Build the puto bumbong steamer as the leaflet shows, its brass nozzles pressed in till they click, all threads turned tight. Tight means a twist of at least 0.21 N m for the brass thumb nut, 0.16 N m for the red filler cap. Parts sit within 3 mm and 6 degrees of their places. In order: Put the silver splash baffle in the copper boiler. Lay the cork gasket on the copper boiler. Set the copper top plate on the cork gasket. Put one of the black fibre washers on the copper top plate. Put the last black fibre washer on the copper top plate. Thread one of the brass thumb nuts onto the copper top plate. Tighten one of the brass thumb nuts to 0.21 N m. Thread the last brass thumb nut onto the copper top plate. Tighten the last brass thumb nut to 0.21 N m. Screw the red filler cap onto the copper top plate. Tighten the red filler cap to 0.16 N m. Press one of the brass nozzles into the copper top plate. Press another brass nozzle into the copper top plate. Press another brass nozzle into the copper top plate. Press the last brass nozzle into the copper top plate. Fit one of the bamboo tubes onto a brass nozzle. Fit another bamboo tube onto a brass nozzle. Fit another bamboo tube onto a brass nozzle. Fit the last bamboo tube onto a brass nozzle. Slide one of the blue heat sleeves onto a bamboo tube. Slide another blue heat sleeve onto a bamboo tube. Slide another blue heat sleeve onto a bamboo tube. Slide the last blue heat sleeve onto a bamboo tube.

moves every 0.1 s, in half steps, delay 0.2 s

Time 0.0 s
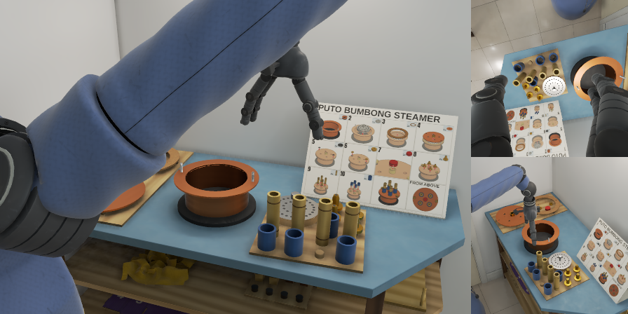C523 R528585501499600501418499558152t500408677i515590678m485590678e547478394

R497498500
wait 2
Re504500501
hold
R496498499e509498503
Re510496504
Re510492504
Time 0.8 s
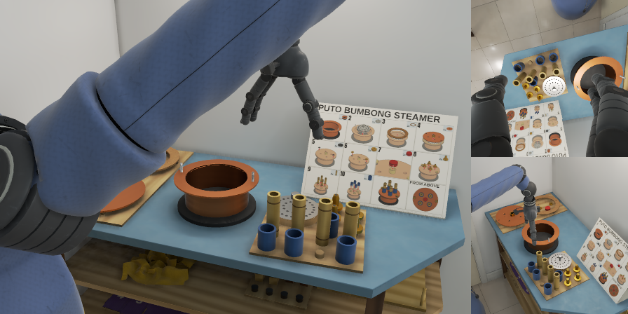C523 R528585501499600500418499558152t500408677i515590678m485590678e547478394

Re511494505
Re511492505
Re511490505
Re511490505
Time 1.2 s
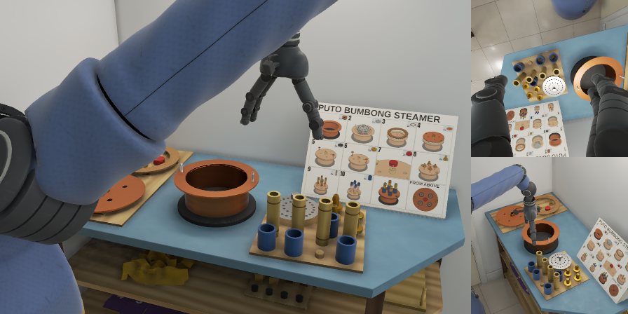C523 R528585501499600500418499558152t500408677i515590678m485590678e549475395

Re513488507
Re514488508
Re514486508
Re514484508
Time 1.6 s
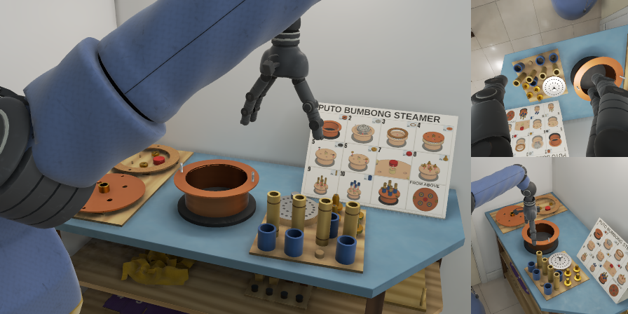C523 R528585501499600500418499558152t500408677i515590678m485590678e550472397

Re514484508
Re514484508
Re514484508
R497498500e516484510
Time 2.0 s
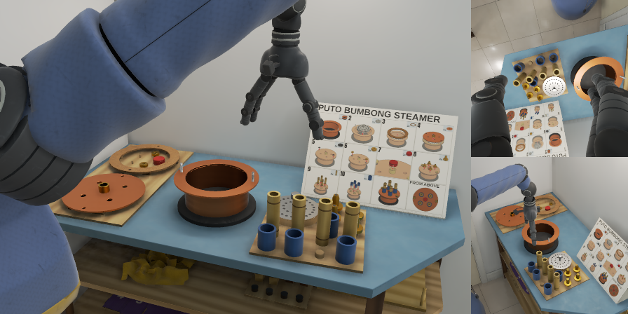C523 R528585501499600500418499558152t500408677i515590678m485590678e553467399

Re514484511
Re513484510
Re513486510
R497498497e514486508
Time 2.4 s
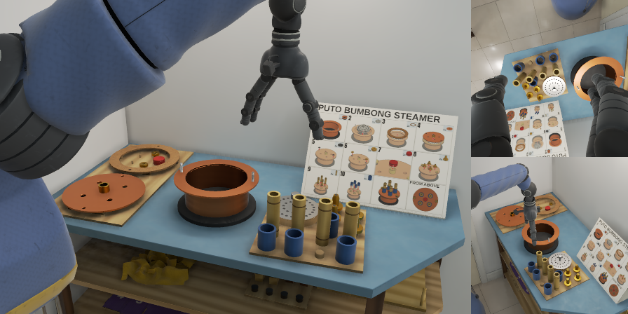C523 R528585501499600500418499558152t500408677i515590678m485590678e555463401

Re513484510
Re512484511
Re512484511
Re512486511
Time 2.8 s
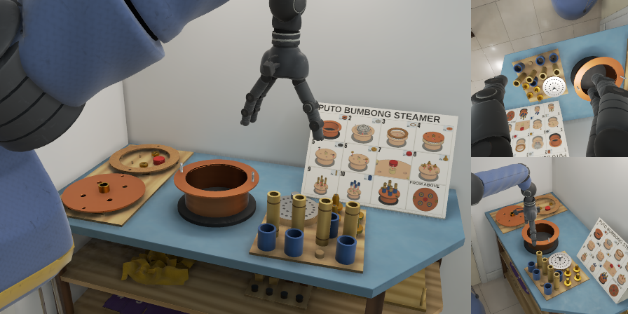C523 R528585501499600500418499558152t500408677i515590678m485590678e557458404

Re512486511
R496496499e512486511
Re512486511
Re512486511
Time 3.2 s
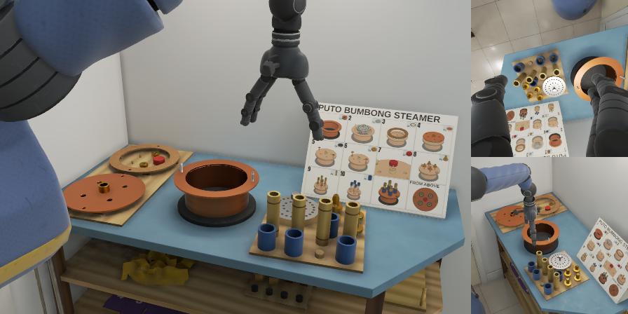C523 R528585501499600500418499558152t500408677i515590678m485590678e559454407

Re510486512
Re509486511
Re509486511
Re509488511
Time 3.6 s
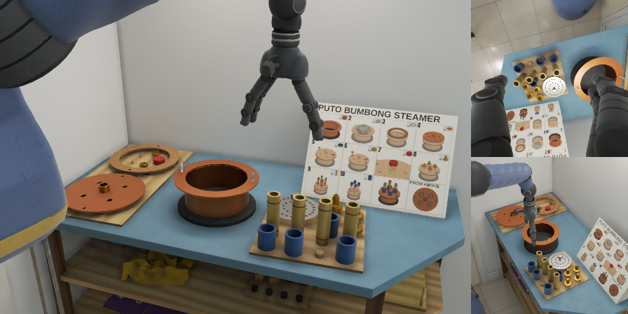C523 R528585501499600500418499558152t500408677i515590678m485590678e561449410

Re510488510
Re509486511
R496496499e509486511
Re507488510
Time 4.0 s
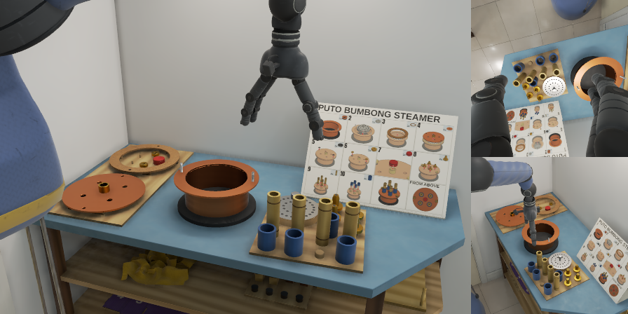C523 R528585501499600500418499558152t500408677i515590678m485590678e562445413

Re507492507
Re506496506
Re504496504
Re504496504
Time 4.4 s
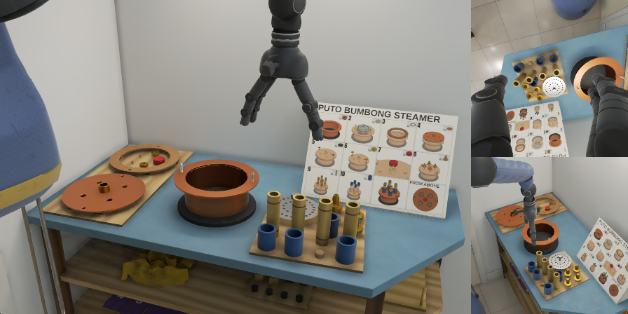C523 R528585501499600500418499558152t500408677i515590678m485590678e563442415

Re506498503
Re506500503
hold
R497494500
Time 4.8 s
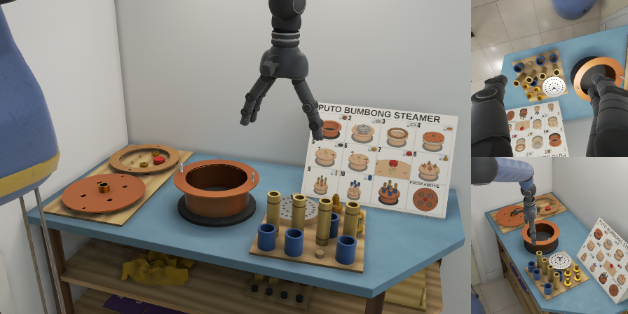C523 R528585501499600500418499558152t500408677i515590678m485590678e564440417

hold
hold
hold
B501500502
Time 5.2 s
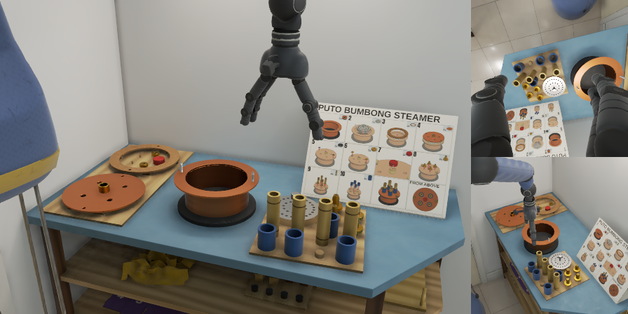C523 R528585501499600500418499558152t500408677i515590678m485590678e564440417

B504498511
B509495525
B514492538
B519489550
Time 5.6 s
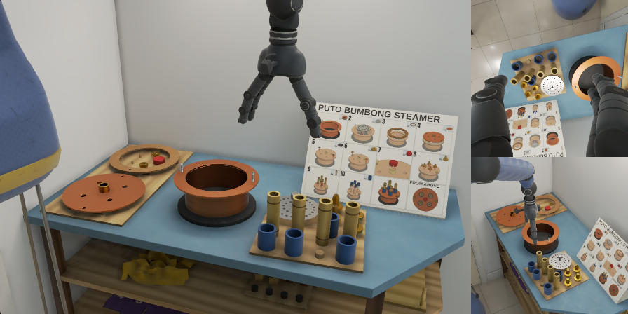C523 R526584505499600501417499556152t500408677i515590678m485590678e564440420

B522488560
B525487568
B527486572
B527486572
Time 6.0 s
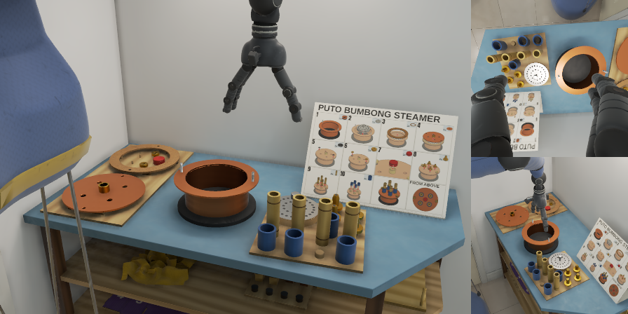C523 R516585532499600500409499542152t500408677i515590678m485590678e567440451

B526487569
B523488563
B520489554
B516491544
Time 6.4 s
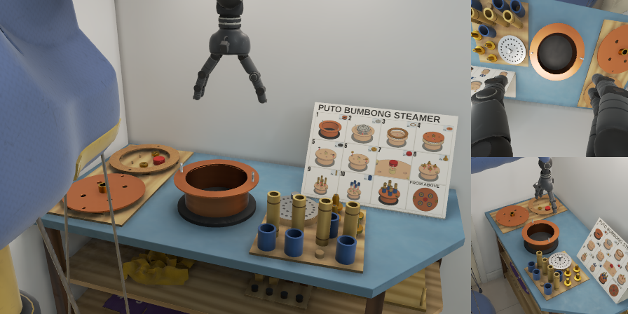C523 R497585561499600500403499524152t500408677i515590678m485590678e562440497

B511494530
B506497515
hold
hold
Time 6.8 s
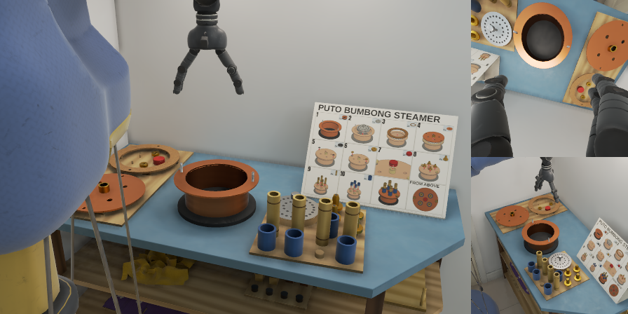C523 R480585580499600500400499510152t500408677i515590678m485590678e554439523

hold
hold
hold
hold
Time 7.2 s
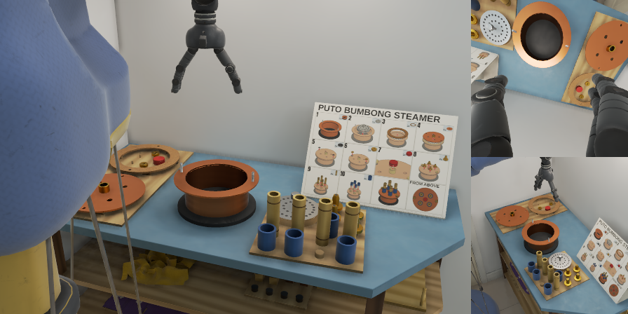C523 R480584580499600500400499509152t500408677i515590678m485590678e553440525

hold
hold
R498494496t500505500i500495500m500495500e511514497
R498492496t500512500i500488500m500488500e515520495
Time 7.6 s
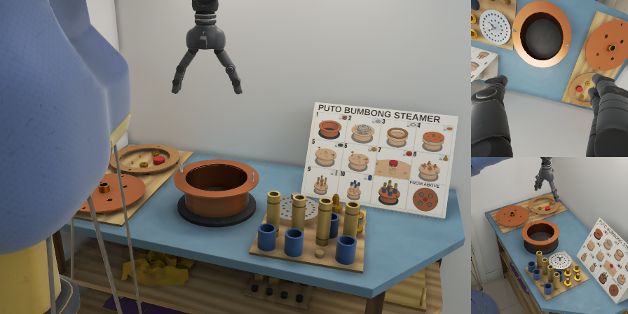C523 R480585580499600500400499510152t500408677i515590678m485590678e553440525

R500494497t500511500i500489500m500489500e518524495
R500496497t500510499i500490499m500490499e517526497
R501498496t500507499i500490499m500490499e518528495
R503498494t500506500i500489500m500489500e515526495
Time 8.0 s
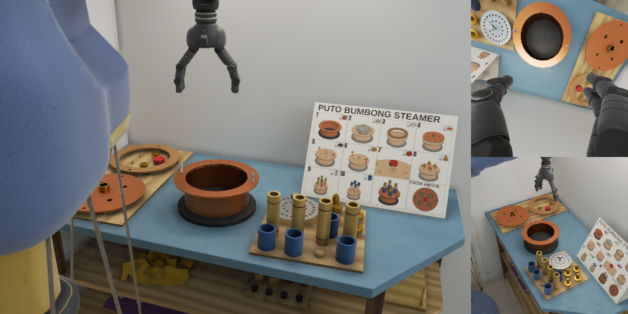C523 R480584580499600500400499510136t500420677i515578679m485578679e556443524

R505498491t500506500i500488500m500488500e520524491
R511500488t500507500i500488500m500488500e525530488
R517504485t500508500i500488500m500488500e534540482
R522508483t500508500i500488500m500488500e538546478
